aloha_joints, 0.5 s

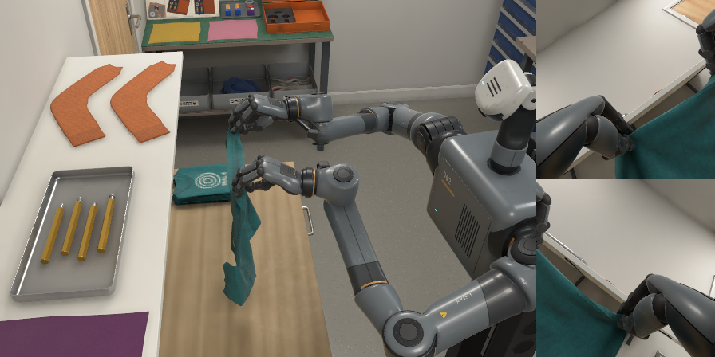R joints -10 66 15 133 8 -38 61, 567 -359 500, 82 -3 -57, 57 -2 82, 0, tips 16 38 124, 24 51 125, 6 52 125, -13 47 121. L joints 69 27 -63 109 -13 -74 79, 596 -137 500, 79 -24 -57, -55 16 -82, 1, tips 16 -37 124, 24 -54 126, 6 -54 126, -13 -48 121. Torso joints 734. Base. Camera 732 770 1273, -16 -75 -64, -97 22 -2
[1.200, 0.464, -1.092, 1.894, -0.235, -1.287, 1.386, 0.01, 0.016, -0.037, 0.124, 0.024, -0.054, 0.126, 0.006, -0.054, 0.126, -0.013, -0.048, 0.121, -0.171, 1.160, 0.267, 2.330, 0.147, -0.670, 1.061, 0.00, 0.016, 0.038, 0.124, 0.024, 0.051, 0.125, 0.006, 0.052, 0.125, -0.013, 0.047, 0.121, 0.734, 0.000, 0.000, 0.000]

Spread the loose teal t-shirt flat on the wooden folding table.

[1.239, 0.468, -1.047, 1.943, -0.168, -1.342, 1.335, 0.00, 0.022, -0.078, 0.102, 0.022, -0.028, 0.113, 0.006, -0.040, 0.118, -0.013, -0.048, 0.121, -0.202, 1.222, 0.383, 2.369, 0.275, -0.715, 1.043, 0.00, 0.023, 0.076, 0.103, 0.022, 0.026, 0.112, 0.006, 0.039, 0.118, -0.013, 0.048, 0.120, 0.735, 0.000, 0.000, 0.000]
